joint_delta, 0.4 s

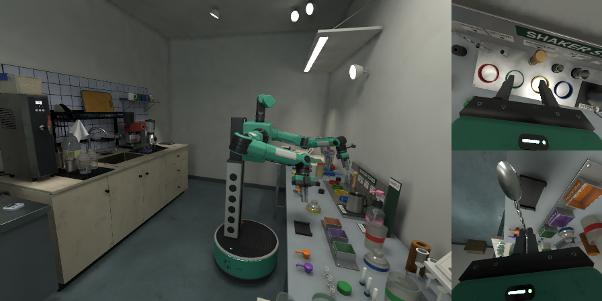R joints 62 99 -77 130 -124 87 101, 372 -578 163, 11 -48 -87, 91 40 -11, 4. L joints 76 18 -70 81 56 -93 59, 725 61 205, 34 2 -94, 6 -100 0, 54. Torso joints 636. Base. Camera 229 -1623 605, -26 94 -20, 96 27 4

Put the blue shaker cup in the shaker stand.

R514409568551491570259496 L458636533667524453557550 B500500500
